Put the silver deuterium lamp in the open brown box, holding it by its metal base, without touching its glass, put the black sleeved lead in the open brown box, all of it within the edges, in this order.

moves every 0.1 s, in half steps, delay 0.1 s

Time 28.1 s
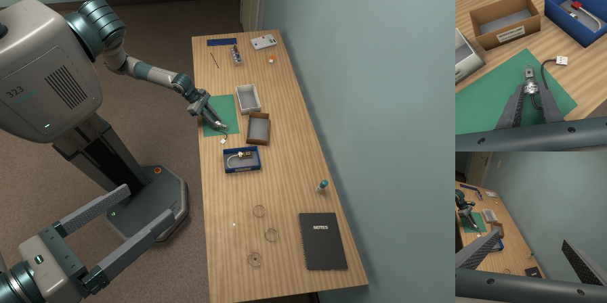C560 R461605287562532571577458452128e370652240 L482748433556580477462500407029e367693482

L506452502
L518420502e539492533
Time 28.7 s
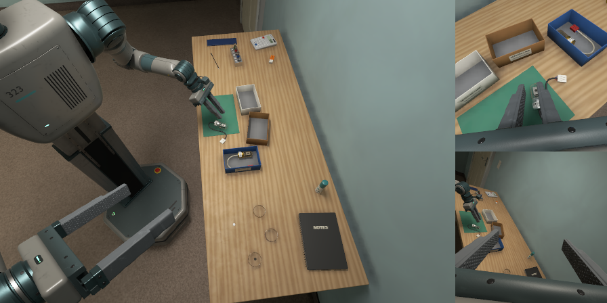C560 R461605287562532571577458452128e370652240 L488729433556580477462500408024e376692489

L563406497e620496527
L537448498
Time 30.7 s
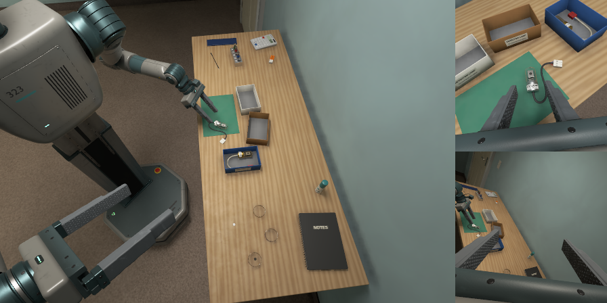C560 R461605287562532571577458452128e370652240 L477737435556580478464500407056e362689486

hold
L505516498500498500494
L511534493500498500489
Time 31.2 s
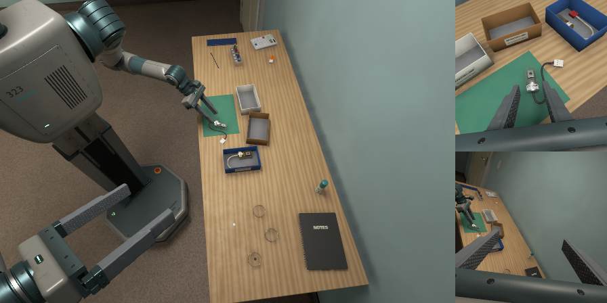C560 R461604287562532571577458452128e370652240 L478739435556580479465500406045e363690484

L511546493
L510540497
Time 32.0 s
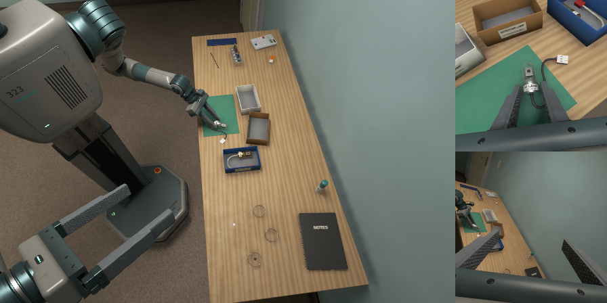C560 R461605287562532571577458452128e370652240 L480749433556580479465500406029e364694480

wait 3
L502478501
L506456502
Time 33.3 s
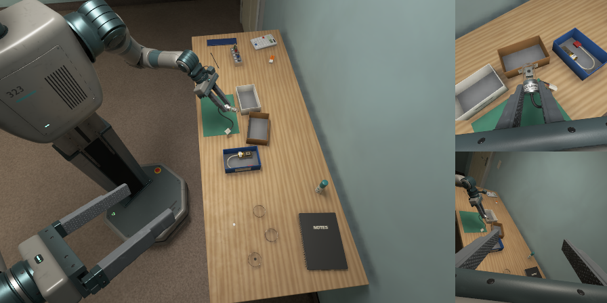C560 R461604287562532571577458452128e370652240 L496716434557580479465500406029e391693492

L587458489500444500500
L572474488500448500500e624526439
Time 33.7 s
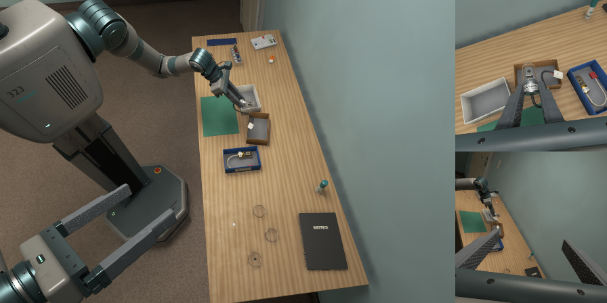C560 R461605287562532571577458452128e370652240 L512708432560580495493499400029e416700481

L560498488500456500500e660390569
L564506489498452499500e664386547
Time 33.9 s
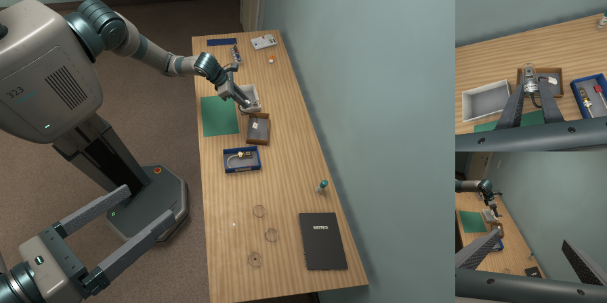C560 R461605286562532571577458452128e370652240 L517707430560580503505500400029e427695484

L565514490498448499500e655406507
L561530490498440499500e640428472
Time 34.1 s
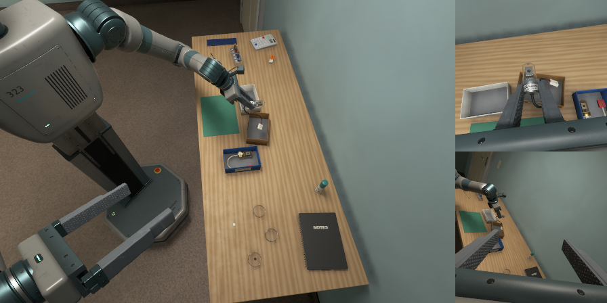C560 R461604287562532571577458452128e370652240 L522708429559580511519500402029e442685489

L553548494500430500500e624452445
L537570498500426500500e600474430
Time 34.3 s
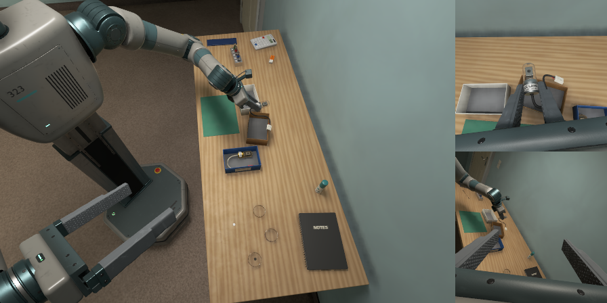C560 R461605287562532571577458452128e370652240 L528710428557580521535500406029e454679487

L518586502498426499500e572498424
L502590505498434499500e548508432
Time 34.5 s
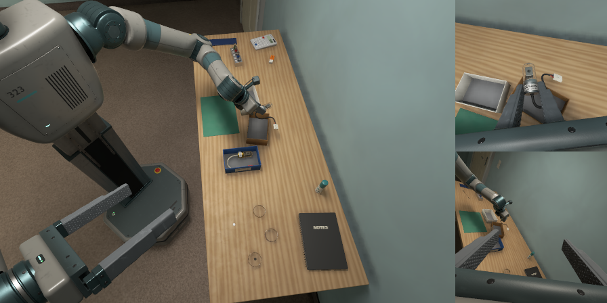C560 R461605287562532571577458452128e370652240 L533716428550580533555500416029e463676482

L494582504498444499500e534510442
L492560504498460499500e524506458
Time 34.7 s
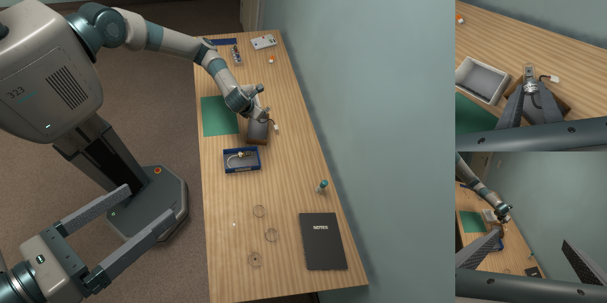C560 R461605287562532571577458452128e370652240 L533724428542580543571500430029e468677476

L493538502498474499500e517504472
L496518501e510502484
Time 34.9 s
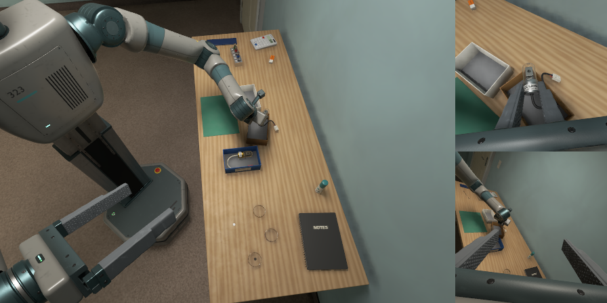C560 R461604287562532571577458452128e370652240 L533731429536580548580500440029e470677472

Le506502489
L496500499
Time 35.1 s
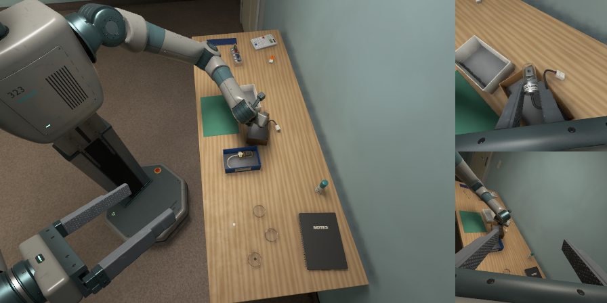C560 R461605287562532571577458452128e370652240 L533733429534580550583500444029e471677471

hold
hold
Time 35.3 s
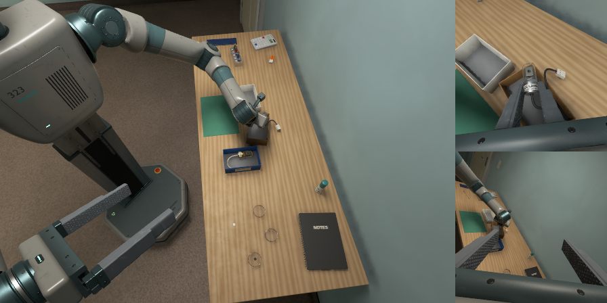C560 R461605287562532571577458452128e370652240 L533733429533580550583500445029e471677471

hold
L500514500502498501500e509496493
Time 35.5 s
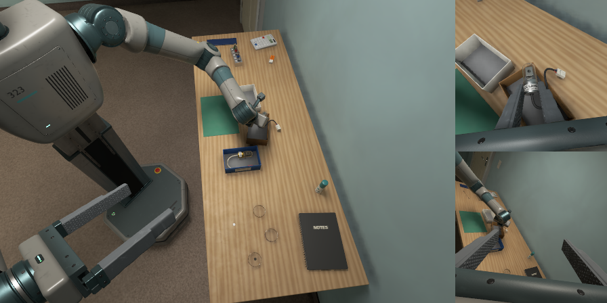C560 R461604287562532571577458452128e370652240 L533733428533580550583499445029e471677471

L501532498e514492490
L500550500e515490488
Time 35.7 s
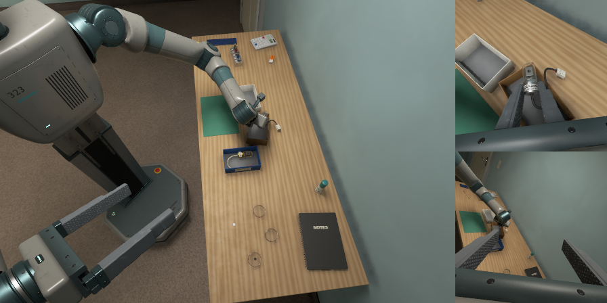C560 R461604287562532571577458452128e370652240 L533734428533580550583500445029e471677471

L500558500e514490490
L498554499e514490492
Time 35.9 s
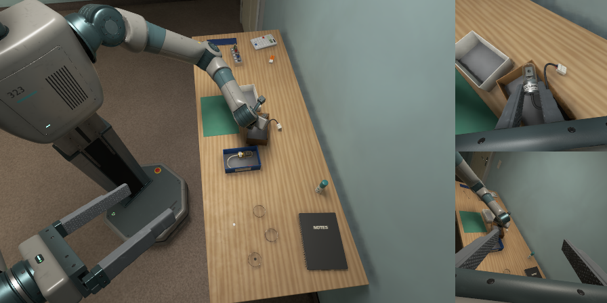C560 R461604287562532571577458452128e370652240 L533738428533580551584500446029e472676470

L497544501e515488493
L497532501e515488495
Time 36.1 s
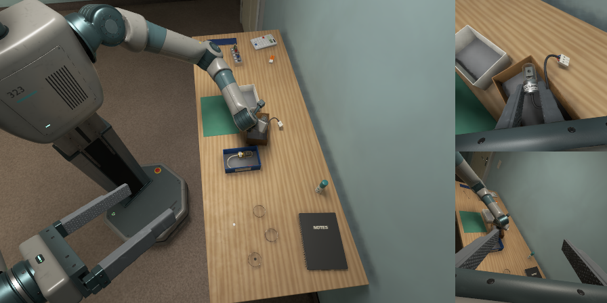C560 R461605287562532571577458452128e370652240 L533743428533580551584501446029e473675469

L497522501500500500510e513490494
L498514499500500500509
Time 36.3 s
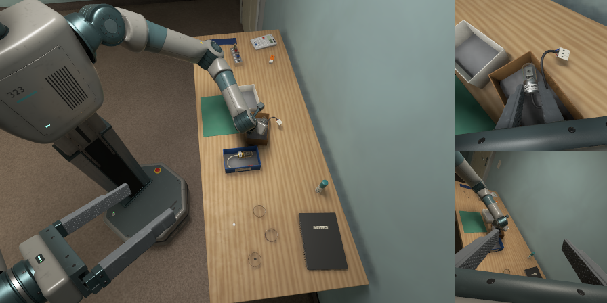C560 R461605287562532571577458452128e370652240 L533747428533580551584500445029e475674469

hold
L498500499
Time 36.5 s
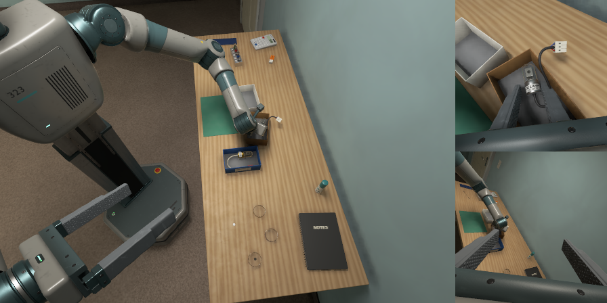C560 R461605287562532571577458452128e370652240 L533748429533579551584501445038e475673469

hold
hold
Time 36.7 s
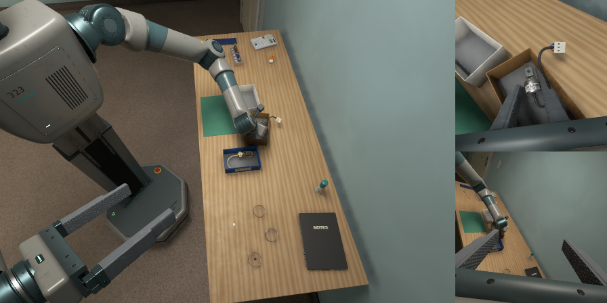C560 R461605287562532571577458452128e370652240 L533749428533579551584500446038e475674469

hold
hold
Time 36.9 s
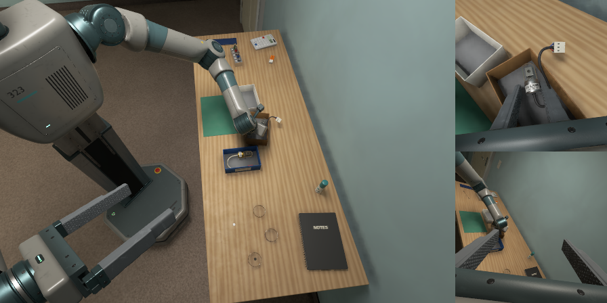C560 R461605287562532571577458452128e370652240 L533749428533580551584500446038e475673469

L498476499e514482503
L498456499500502500500e524462509
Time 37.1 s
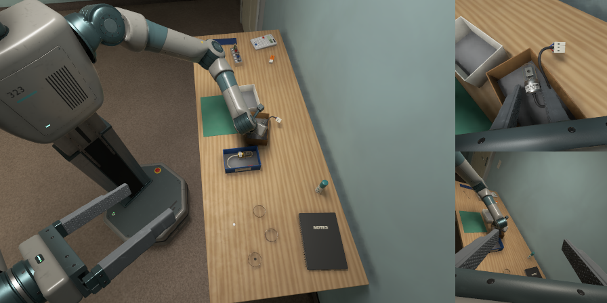C560 R461604287562532571577458452128e370652240 L533749428533580551584500446038e475673469

L498438499502508505500e534444512
L496432501506516513500e538436514
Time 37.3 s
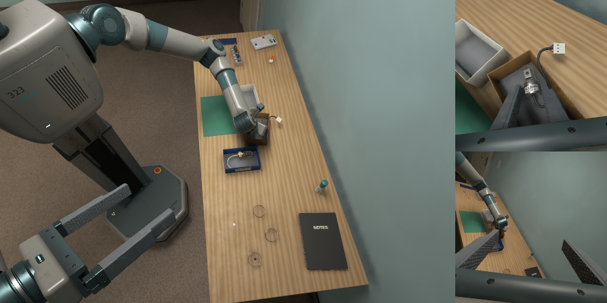C560 R461605287562532571577458452128e370652240 L533746428533580551584500445038e477671470

L495428502511532528500e545422510
L495426502516546538497e543422509
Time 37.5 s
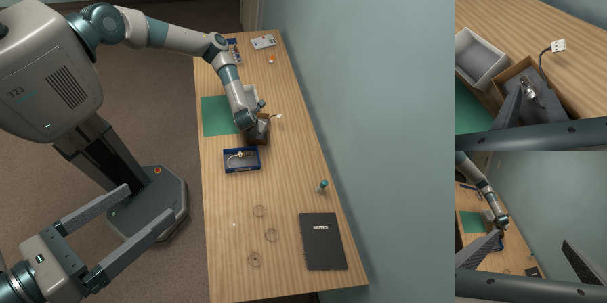C560 R461604287562532571577458452128e370652240 L533740428533580550581503442038e480665471

L499424502520556545500
L504428501521558548500
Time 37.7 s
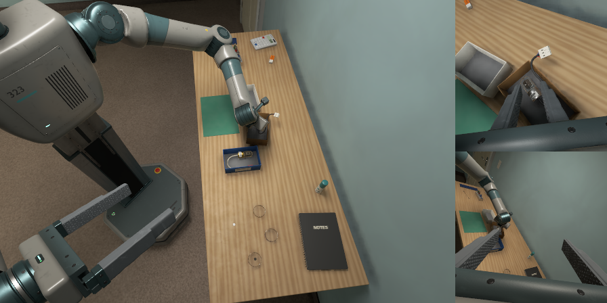C560 R461604287562532571577458452128e370652240 L533734428531581550573514433035e484658472

L516438504522560551500
L526454503522560551500
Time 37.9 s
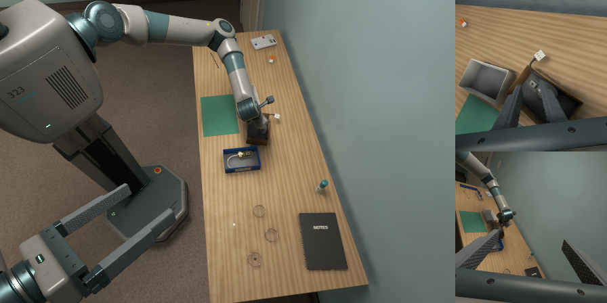C560 R461605287562532571577458452128e370652240 L534728428529582550557527422035e486653473

L539474504522562551500
L547492504521560548497
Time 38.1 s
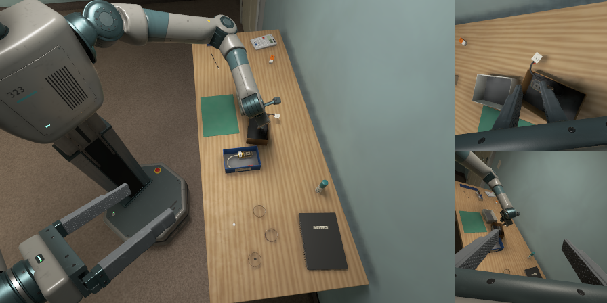C560 R461604287562532571577458452128e370652240 L536724429525582551537540416035e488650472

L550508503520556544500
L549516505517548536500
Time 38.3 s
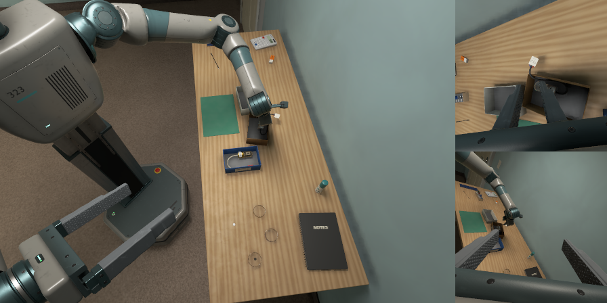C560 R461604287562532571577458452128e370652240 L540723429522583552515549414032e490648470

L537516503511536528500
L525510503508526518500
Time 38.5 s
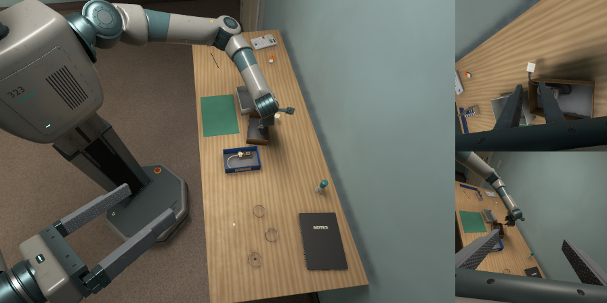C560 R461605287562532571577458452128e370652240 L544725430520582553496555416032e492648467

L512504502
hold
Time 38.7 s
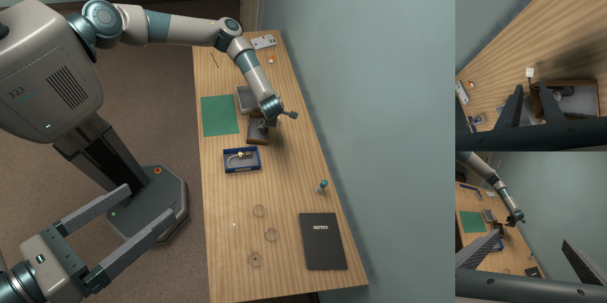C560 R461605287562532571577458452128e370652240 L547726430519582554485556419032e493648465

L500498500500502500500
hold
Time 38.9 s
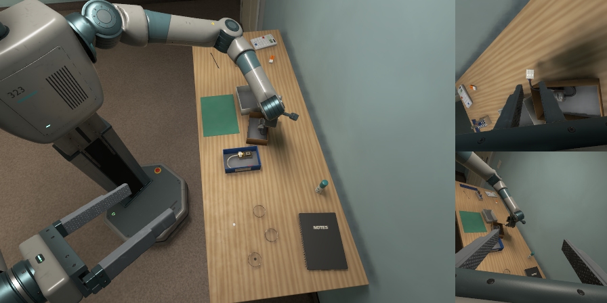C560 R461604287562532571577458452128e370652240 L548726430519582554482557420032e493648465

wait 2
L496496499
L494496498
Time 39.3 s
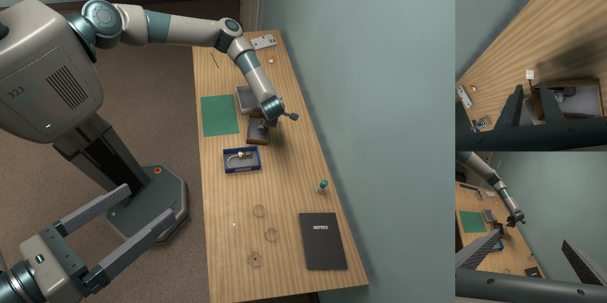C560 R461605287562532571577458452128e370652240 L548726430519582554482557420032e493648465

L494494498
hold
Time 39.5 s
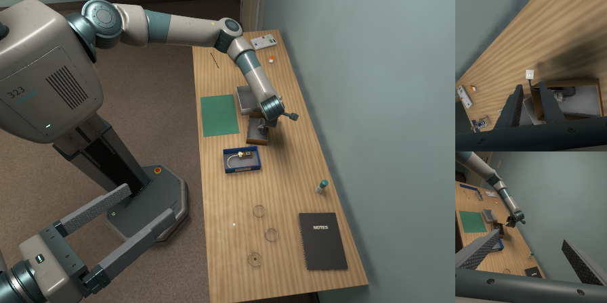C560 R461605287562532571577458452128e370652240 L548726430519582554482557420032e493648465

L496496499
hold
hold
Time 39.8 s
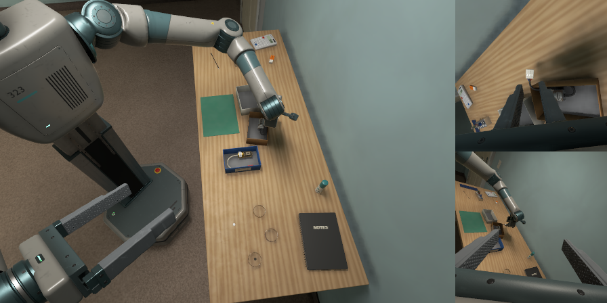C560 R461605287562532571577458452128e370652240 L548726430519582554482557420032e493648465

L505510508495506507503
L517524519489512513506
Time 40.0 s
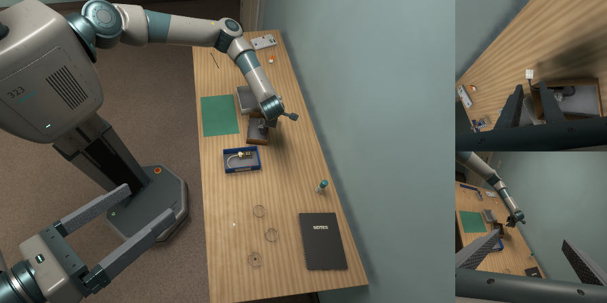C560 R461605287562532571577458452128e370652240 L548726430519582554482557420033e493648465

L524542532482518519500
L529552538479520522497
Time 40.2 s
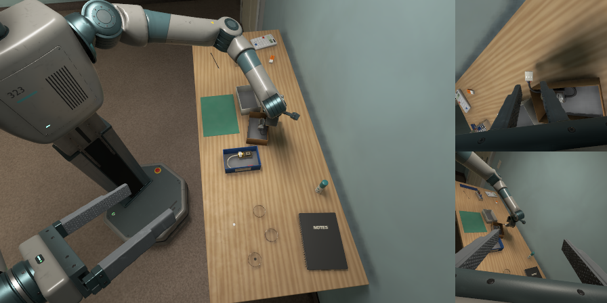C560 R461605287562532571577458452128e370652240 L550729431517585550476553419038e493648466

L523552536483516517500
L517548530
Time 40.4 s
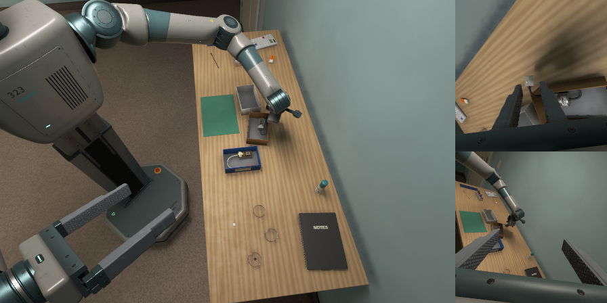C560 R461604287562532571577458452128e370652240 L552734435514589544468546417035e492647468

L511542523
L504536518497502501500
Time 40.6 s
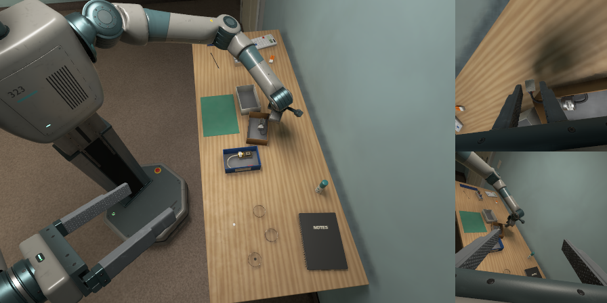C560 R461604287562532571577458452128e370652240 L554738437513590541465543417035e491648469

L500522511
L498510506500502500497
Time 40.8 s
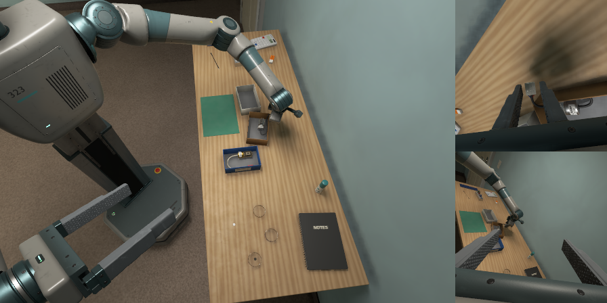C560 R461605287562532571577458452128e370652240 L554741439512590541464543417035e491649469

L497502501501500498497
hold
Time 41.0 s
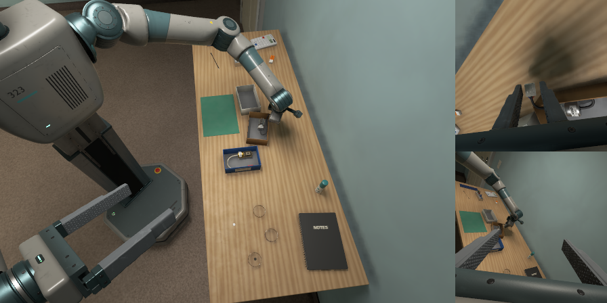C560 R461605287562532571577458452128e370652240 L554742439512590541464543417032e491649469

L498496499500500500483
L498496499500500500500
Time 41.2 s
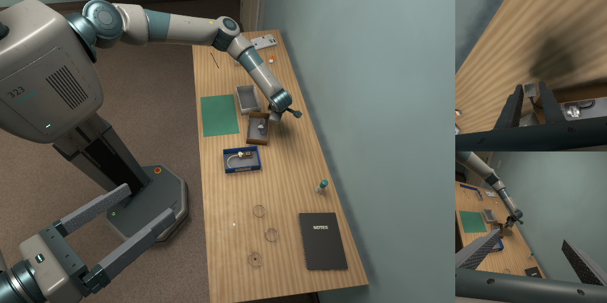C560 R461604287562532571577458452128e370652240 L554742439513590541464543417020e490649469

hold
hold
hold
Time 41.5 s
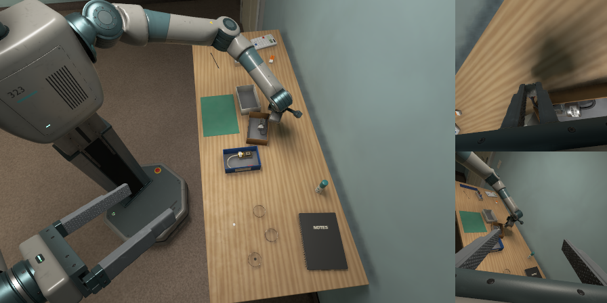C560 R461605287562532571577458452128e370652240 L555742439513590541464543417019e490649469

L498488495498510499500
L498482489498522499500
L498478482496540501500
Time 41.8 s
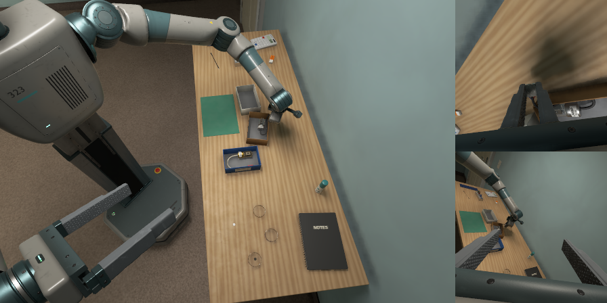C560 R461605287562532571577458452128e370652240 L555742439513590541463543417019e490649469

L498480476494554504500
L498482471492564505500
